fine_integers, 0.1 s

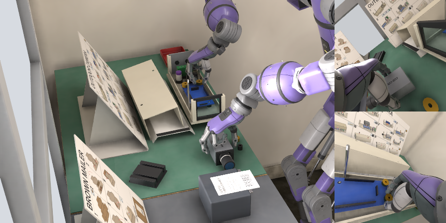R 455 -139 37, 0 0 -100, 82 -57 0, 19, tips 15 28 125, 24 61 126, 7 64 125, -10 40 66. L 494 211 -6, 0 2 -100, -100 3 0, 71, tips 15 -4 125, 24 -89 126, 6 -90 125, -10 -40 66. Base. Camera 908 1471 959, -17 -83 -53, -97 24 -6
45533,-13897,3681,27846,14526,-10,1939,1511,2807,12453,2443,6126,12611,656,6366,12518,-983,4031,6601,49357,21134,-567,-21837,22442,188,7065,1475,-385,12467,2370,-8925,12557,644,-8975,12541,-975,-4018,6573,0,0,0

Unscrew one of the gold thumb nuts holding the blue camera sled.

45509,-13890,3628,25282,18633,7,245,1615,4169,12049,2287,5686,12399,605,5895,12303,-983,4031,6355,49334,21129,-557,-21838,22441,187,7055,1483,-396,12470,2372,-8946,12555,640,-9062,12538,-973,-4019,6581,2,-19,-1
